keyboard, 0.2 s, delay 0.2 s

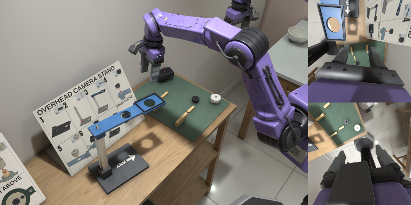R 323 640 1045, 0 100 0, 83 0 55, 94. L -17 700 878, -11 99 -7, -52 0 86, 60. Camera 1024, 0 70 72, 100 0 0

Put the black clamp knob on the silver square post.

L> d12 f14 w8
